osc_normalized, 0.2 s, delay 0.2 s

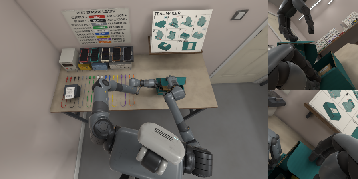R 576 -89 1013, 28 6 -96, 92 26 29, 44, tips 17 15 124, 26 75 124, 6 77 124, -15 77 121. L 578 -7 902, 20 -62 -76, -21 73 -65, 0, tips 16 -39 123, 24 -49 124, 6 -48 124, -13 -47 121. Base. Camera 67 38 1940, 39 13 -91, 23 -97 -3

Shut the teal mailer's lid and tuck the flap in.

[0.004, 0.001, -0.028, 0.052, -0.207, 0.013, 0.08, 0.000, 0.000, 0.000, 0.000, 0.000, 0.000, 0.000, 0.004, 0.008, 0.000, 0.000, 0.000, 0.000, 0.000, 0.000, 0.000, 0.000, 0.000, 1.00, 0.000, 0.000, 0.000, 0.000, 0.000, 0.000, 0.000, 0.000, 0.000, 0.000, 0.000, 0.000, 0.000, 0.000, 0.000]
